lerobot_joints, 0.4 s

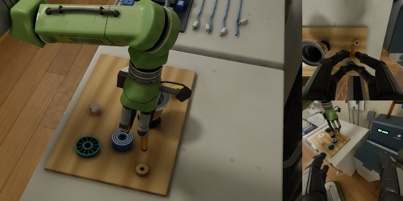R joints 4 9 43 84 95 -130 103, 590 -51 267, 36 70 -61, 85 -52 -10, 126, tips 18 -74 147, 18 74 147, -18 74 147, -18 -74 147. L joints 12 40 43 21 52 -137 147, 638 316 140, -7 -2 -100, 29 -96 0, 8, tips 18 12 146, 18 -12 146, -18 -5 145, -18 5 145. Torso joints 736. Base. Camera 944 -181 807, -34 61 -71, 85 53 5
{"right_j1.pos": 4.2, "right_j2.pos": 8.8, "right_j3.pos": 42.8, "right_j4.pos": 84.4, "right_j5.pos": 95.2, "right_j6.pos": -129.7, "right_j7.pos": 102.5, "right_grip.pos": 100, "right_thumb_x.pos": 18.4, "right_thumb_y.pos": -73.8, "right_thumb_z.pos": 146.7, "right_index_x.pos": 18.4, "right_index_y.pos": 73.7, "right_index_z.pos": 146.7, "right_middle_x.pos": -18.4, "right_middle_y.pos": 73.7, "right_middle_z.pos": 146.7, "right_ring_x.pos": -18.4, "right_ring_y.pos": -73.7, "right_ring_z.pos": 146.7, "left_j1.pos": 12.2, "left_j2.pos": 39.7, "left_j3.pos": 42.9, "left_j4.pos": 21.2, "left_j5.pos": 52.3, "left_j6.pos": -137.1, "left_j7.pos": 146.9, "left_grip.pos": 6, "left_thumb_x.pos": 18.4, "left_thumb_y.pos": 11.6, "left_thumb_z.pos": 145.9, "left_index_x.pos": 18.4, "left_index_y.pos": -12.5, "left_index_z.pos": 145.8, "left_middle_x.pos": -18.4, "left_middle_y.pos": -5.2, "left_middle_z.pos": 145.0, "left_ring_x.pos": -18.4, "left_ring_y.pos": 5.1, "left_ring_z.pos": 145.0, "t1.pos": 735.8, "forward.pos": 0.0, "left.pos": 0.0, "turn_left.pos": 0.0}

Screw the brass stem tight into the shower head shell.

{"right_j1.pos": 4.2, "right_j2.pos": 8.6, "right_j3.pos": 42.4, "right_j4.pos": 84.6, "right_j5.pos": 94.8, "right_j6.pos": -129.2, "right_j7.pos": 101.9, "right_grip.pos": 100, "right_thumb_x.pos": 18.4, "right_thumb_y.pos": -73.8, "right_thumb_z.pos": 146.7, "right_index_x.pos": 18.4, "right_index_y.pos": 73.6, "right_index_z.pos": 146.7, "right_middle_x.pos": -18.4, "right_middle_y.pos": 73.6, "right_middle_z.pos": 146.7, "right_ring_x.pos": -18.4, "right_ring_y.pos": -73.6, "right_ring_z.pos": 146.7, "left_j1.pos": 19.1, "left_j2.pos": 37.7, "left_j3.pos": 54.7, "left_j4.pos": 14.6, "left_j5.pos": 58.0, "left_j6.pos": -144.2, "left_j7.pos": 160.1, "left_grip.pos": 0, "left_thumb_x.pos": 18.4, "left_thumb_y.pos": -4.4, "left_thumb_z.pos": 138.2, "left_index_x.pos": 18.4, "left_index_y.pos": 10.4, "left_index_z.pos": 135.0, "left_middle_x.pos": -18.4, "left_middle_y.pos": 15.8, "left_middle_z.pos": 132.9, "left_ring_x.pos": -18.4, "left_ring_y.pos": -15.9, "left_ring_z.pos": 132.9, "t1.pos": 738.8, "forward.pos": 0.2, "left.pos": 0.0, "turn_left.pos": 0.0}
